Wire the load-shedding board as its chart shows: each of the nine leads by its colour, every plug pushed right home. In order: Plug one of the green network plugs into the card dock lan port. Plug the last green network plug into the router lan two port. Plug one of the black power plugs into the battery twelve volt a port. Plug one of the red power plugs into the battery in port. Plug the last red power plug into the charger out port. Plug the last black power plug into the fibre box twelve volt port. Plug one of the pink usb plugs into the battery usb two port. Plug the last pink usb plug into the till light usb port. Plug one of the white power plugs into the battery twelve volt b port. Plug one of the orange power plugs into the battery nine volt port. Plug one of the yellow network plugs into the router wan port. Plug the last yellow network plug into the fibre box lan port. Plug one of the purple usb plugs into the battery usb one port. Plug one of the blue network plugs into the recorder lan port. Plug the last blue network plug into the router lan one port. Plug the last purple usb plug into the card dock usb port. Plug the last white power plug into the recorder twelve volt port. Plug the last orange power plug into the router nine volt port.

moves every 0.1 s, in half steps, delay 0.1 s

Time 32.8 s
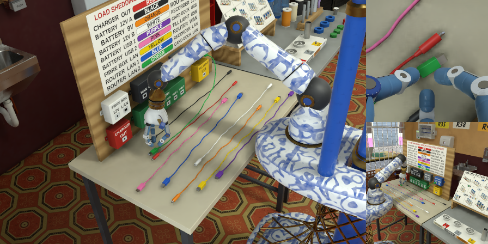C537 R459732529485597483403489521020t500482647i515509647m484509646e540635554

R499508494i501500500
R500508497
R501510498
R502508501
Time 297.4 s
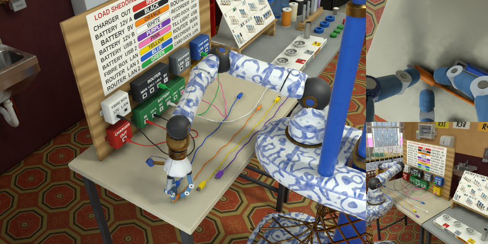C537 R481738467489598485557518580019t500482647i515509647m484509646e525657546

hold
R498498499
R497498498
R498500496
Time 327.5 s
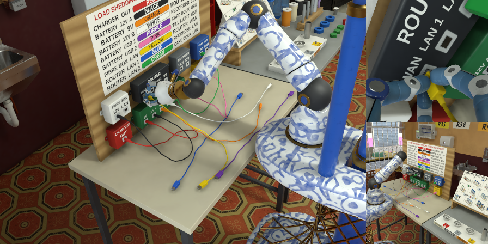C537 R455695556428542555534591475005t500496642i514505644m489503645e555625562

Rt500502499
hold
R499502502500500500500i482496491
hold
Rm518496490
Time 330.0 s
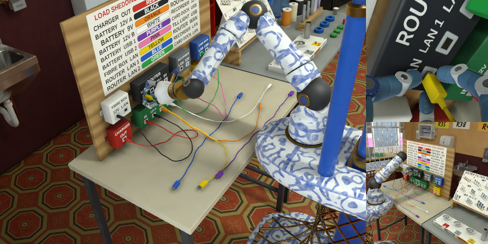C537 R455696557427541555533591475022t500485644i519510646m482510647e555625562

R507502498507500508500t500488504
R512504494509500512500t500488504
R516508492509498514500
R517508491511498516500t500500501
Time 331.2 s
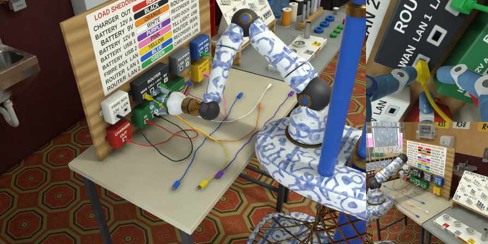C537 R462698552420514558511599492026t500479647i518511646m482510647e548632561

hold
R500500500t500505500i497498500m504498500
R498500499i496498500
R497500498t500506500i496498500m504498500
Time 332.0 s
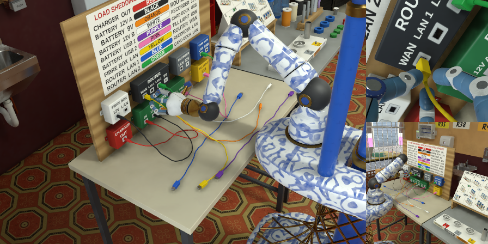C537 R462698551419514558511599492013t500487647i513508647m487508647e547632561

R499498502t500504500i496497500
R498498503t500500499i496497500m505497500
R492498507i495498500m505497500
R487500510i495498500m501499499
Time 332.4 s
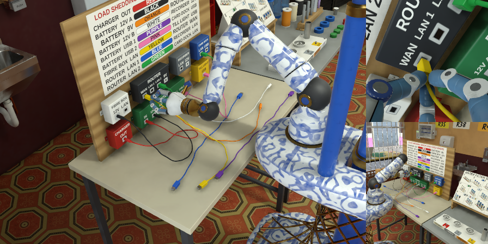C537 R461698552419514558511599492004t500491647i509505647m491506647e547632561

R486500512t500506498i495497497m506496496
R479500514t500512495i488493492m514492490
R476500515t500516492i483490487m522488485
R477500517t500514492i482489488
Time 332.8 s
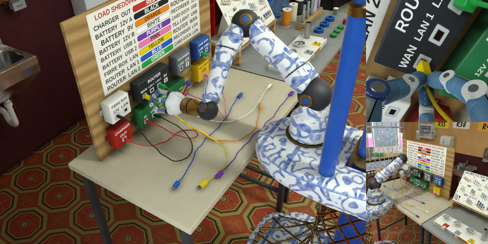C537 R461698552420514558511599492002t500493646i507505646m490505648e547632561

hold
R480502513
hold
hold
R484502511t500512493i485490490m520488486
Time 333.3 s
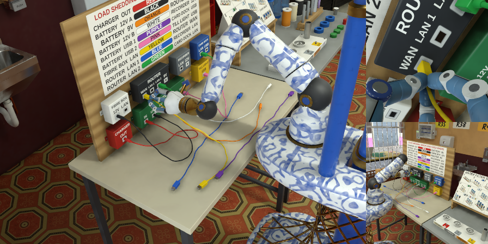C537 R460697553419514558511599492001t500493645i506504645m490506648e547632561

R486502509t500503497i494496495m511493492
R491502506t500491500i506503500m497501497
R496500502t500485501i512506502m491505499
R504500498t500484502i514508503m490506500
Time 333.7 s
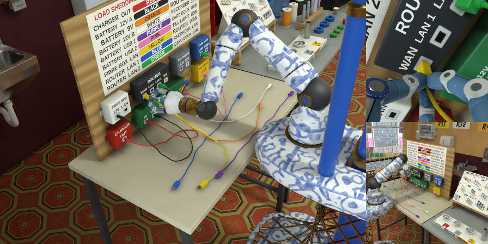C537 R460697553420514558511599492004t500491644i508505644m490506646e547632561

R512498491t500488502i513508503
R523492483t500496501i505503501
R531488473498500496500t500501500m499501500
R537482458494498488500t500502500i498499500
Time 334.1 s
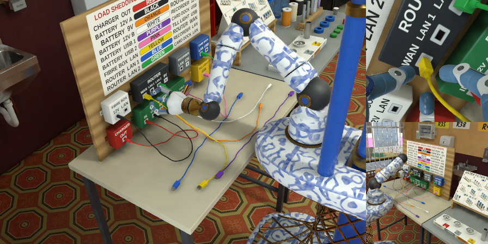C537 R463697550419514558512599492031t500476647i521512647m481511647e548631561

R543474440489494481500
R547478425485490473500
R544488416483484467500
R539502409481478465500e544462491
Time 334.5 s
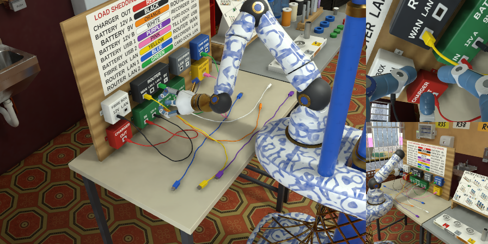C537 R473693536420532551528595484028t500478647i519511647m481511646e555621557

R536516407481472465500
R534528413484466465500
R533534414487462465500
R533534424488460466500
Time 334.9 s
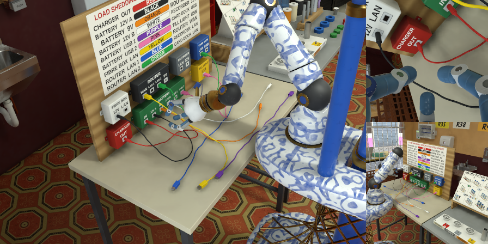C537 R481698516423557529555582483028t500478647i519511647m481511646e562615555

R532534432492458468500
R533534440493454470500e507514528
R533532447496454469500e504518528
R534528453499454472500
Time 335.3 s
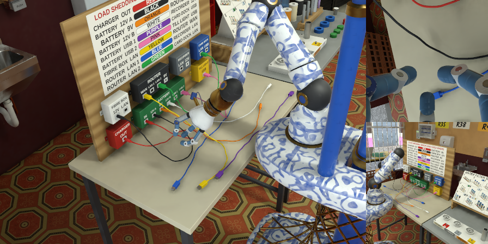C537 R488707501434575503575566500028t500478647i519511647m481511646e564616559

R535526454501452473500
R534524456503454472500
R533526460505456471500e471532515
R534528463508456473500e459542517
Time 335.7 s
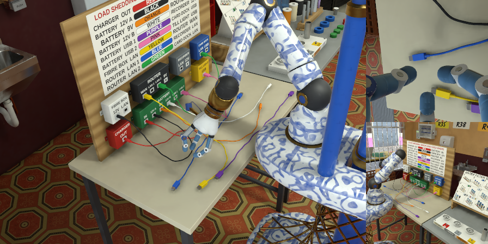C537 R497713491453587486582549529028t500478647i519511647m481511646e563619562

R533530467508458476500
R526532472507464480500
R521534479509470484500
R518532483510474487500
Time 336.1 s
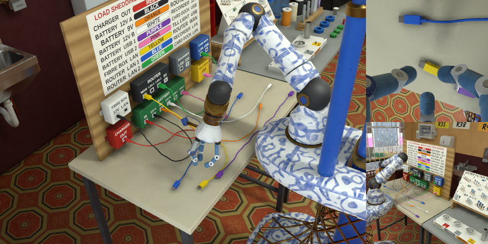C537 R503720484474595481577532555028t500478647i519511647m481511646e554627563

R514530485509478489500
R510524490506484492500
R508514493504490495500
R504506498
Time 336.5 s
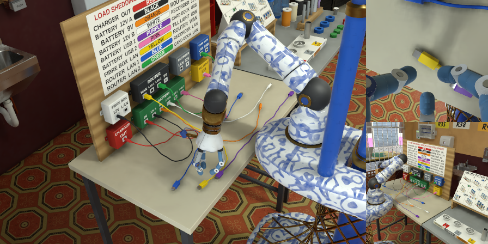C537 R506726481483597484570523568028t500478647i519511647m481511646e546632561

R500502500
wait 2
Rt500503500i498498500m502498500
R500502500t500504499i495497498m504497498
R497506500t500513494i484490491m516491492
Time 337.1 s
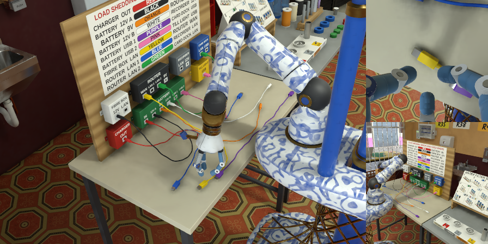C537 R507727481484597484569523568027t500479647i519511647m481511646e545633560

R497508500500498500500t500502499i497499499m502499499
R497510500t500508497i490494495m510494495
R497510500t500494504i508505505m493504505
R497510500
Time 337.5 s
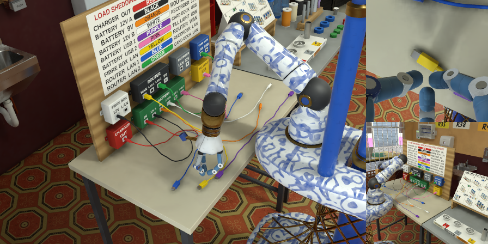C537 R506729481484597484569523569010t500486644i510506643m489506643e544634560

R498508499m493504504
R498508499
R497510500500498500500t500499500
R499510502
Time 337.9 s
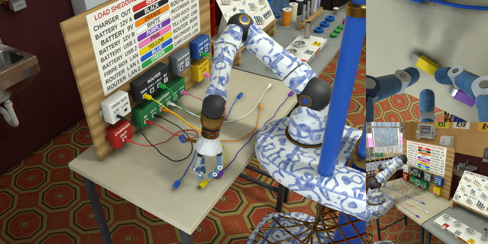C537 R506731481484597484569523569021t500482647i516509647m484509647e543635560

R499508502
R497508500
R497510500
R497510500
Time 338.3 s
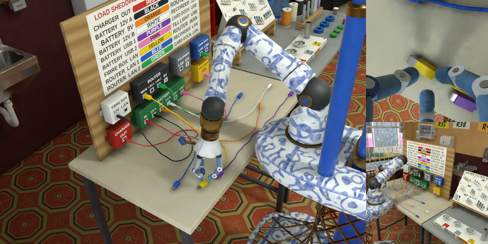C537 R505733481484597484568523570022t500481647i516510647m484509646e542636559

R500510500
R500508500
R500508500e495512504
R500508500e495512504
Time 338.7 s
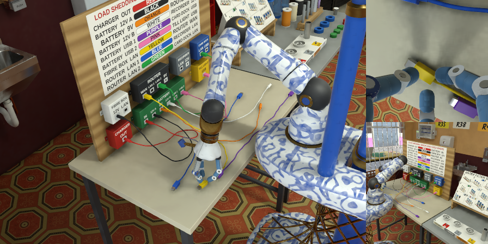C537 R505735481484597484568523570022t500481647i517510647m484509646e541637559

R501506498e497504500
R501504498e498500499
R501504498
R503504500
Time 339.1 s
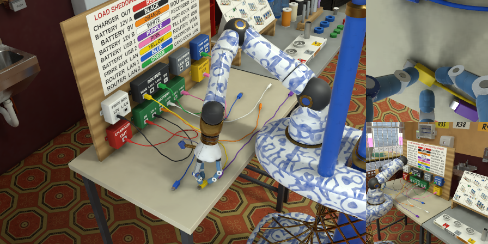C537 R505737481484597484568523570022t500481647i517510647m484509646e541639559

R503504500
R501504498
R501506498
hold
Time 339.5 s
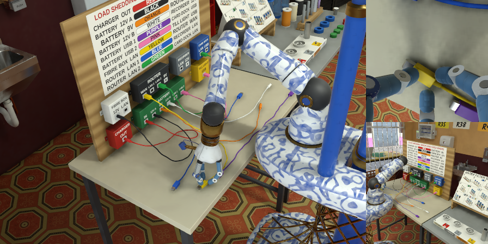C537 R505738481484597484568523570022t500481647i517510647m484509646e540639559

R500500500
hold
hold
hold
hold
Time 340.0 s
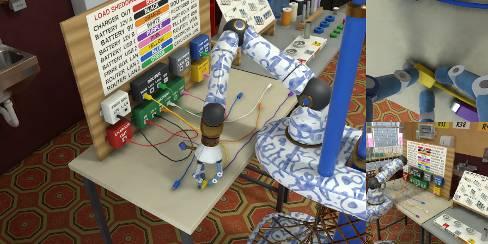C537 R505738481484597484568523570022t500481647i517510647m484509646e540639559

hold
R499500502
R497500500
R497502498499500502500
R496506495496500502500
R496506495495500504500
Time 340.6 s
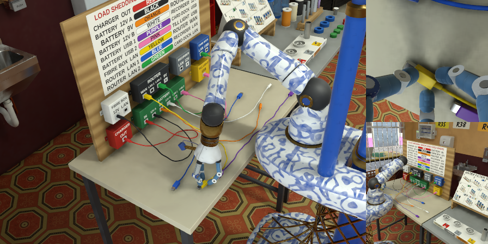C537 R505738481484597484568523570022t500481647i517510647m484509646e540639559

R497504498496500505500
R497506498496500505500
R497506498t500498501
R498504499499500502500t500498501
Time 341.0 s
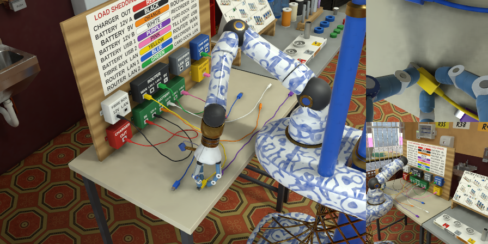C537 R504739480481596480567528569021t500482646i517510647m484509646e540640560

R498504499
Rt500497501
hold
Rt500500501i497498500m502499500
R498504499t500503501i496497500m504498500
R497504498i496497500
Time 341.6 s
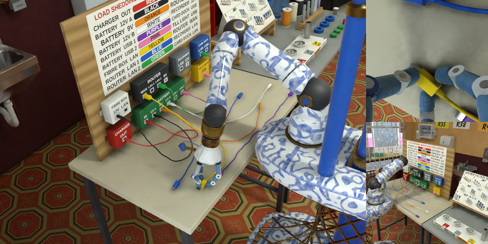C537 R504739480480596480567529569021t500482646i516509647m484509646e540640560

R497504498497500500500t500504501i495497500m502499500
R498504499495500504500t500504500i499500499m500500499
R500504500491500508500t500501500i496498498m504498498
R500506503489500511500t500503498i491495495m510494495
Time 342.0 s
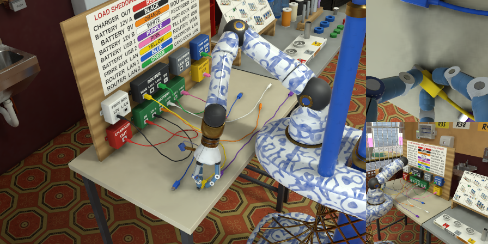C537 R503739479478595477566532568015t500486647i514508648m485509647e540640560

R502504504487500513500
R503500502489500511500i492496496m509496496
R502492501492500507500t500504498i492497496
R500486500t500505498i490497496m510497496
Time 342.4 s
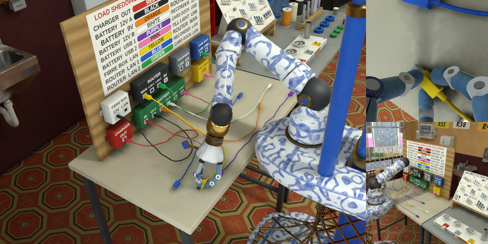C537 R503739479470590469563543565012t500487646i513506647m486507646e544641565

R502480501t500505498i489497495
R502476501t500505498i487496494m512496495
R500484500i486495493m514495494
Rt500505497i485495492m515495492
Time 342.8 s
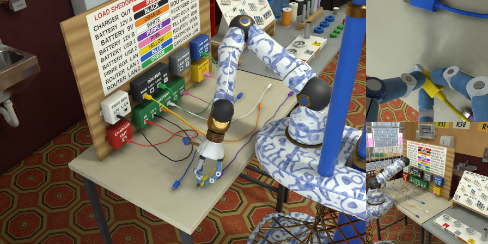C537 R503735479469589468562545564011t500489645i513506647m486507646e546638566

Ri484495491
Rm516495492
hold
R500498500500502500500t500504498i482494490m518494490
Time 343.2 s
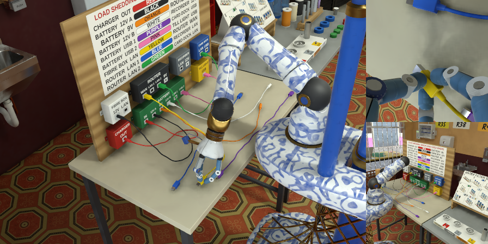C537 R503734479469590468562545564009t500491644i513506646m487506646e547638566

R498486503500508500500t500505498i480494489m519494489
R498470506500516500500i479494488m520494488
R494450511499530502500m520494489e525466497
R489436517499540502500e533456493
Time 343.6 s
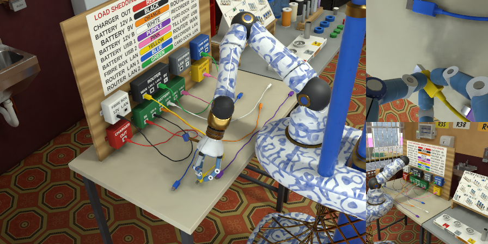C537 R503731480467589470566545560008t500491644i513506646m487506646e548635565

R483432525498544503500m520495489e541450489
R480432530498546506500e544450486
R473438535498548509500e541456486
R467446540496548512500t500504498i479495488
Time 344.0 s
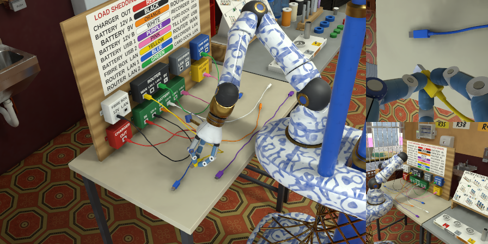C537 R499716485456588481580548535008t500492644i513506646m487506646e557625563

R460452545496548515500
R455456549499548517500m520495489
R451462548499550517500t500503498e506474469
R445466549501550518500e491480466
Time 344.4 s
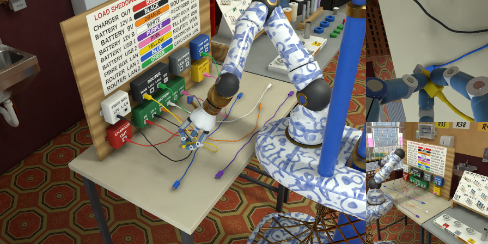C537 R490705496443582497582557503008t500492644i513506646m487506646e564617559

R437470553504552518500e479486461
R431476553505550516500t500503499i478495488m520496489e466498462
R422480559505546514500i478496488e458510470
R415484561504540511500t500502499m521496489e452522481
